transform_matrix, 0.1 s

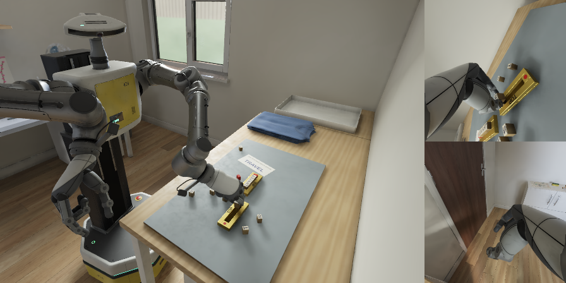R 501 -491 221, 53 -8 -85, -14 -99 0, 26, tips 14 21 134, 17 80 135, 7 47 80, -11 44 71. L 716 -139 56, 24 47 -85, -97 15 -18, 5, tips 16 -34 134, 17 -64 136, 7 -49 68, -11 -46 61. Base. Camera 863 -708 622, -34 80 -50, 91 41 2
right matrix: 0.839 -0.140 0.525 0.501 -0.118 -0.990 -0.076 -0.491 0.531 0.002 -0.848 0.221; gripper: 0.026; thumb: 0.014 0.021 0.134; index: 0.017 0.080 0.135; middle: 0.007 0.047 0.080; ring: -0.011 0.044 0.071
left matrix: -0.044 -0.971 0.235 0.716 -0.867 0.154 0.474 -0.139 -0.497 -0.183 -0.848 0.056; gripper: 0.005; thumb: 0.016 -0.034 0.134; index: 0.017 -0.064 0.136; middle: 0.007 -0.049 0.068; ring: -0.011 -0.046 0.061
base: 0.000 0.000 0.000

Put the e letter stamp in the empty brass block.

right matrix: 0.839 -0.140 0.525 0.501 -0.118 -0.990 -0.076 -0.490 0.531 0.002 -0.848 0.221; thumb: 0.014 0.022 0.134
left matrix: -0.044 -0.971 0.236 0.716 -0.867 0.155 0.474 -0.138 -0.497 -0.184 -0.848 0.048; gripper: 0.000; thumb: 0.017 -0.046 0.131; index: 0.019 -0.053 0.132; ring: -0.011 -0.046 0.060
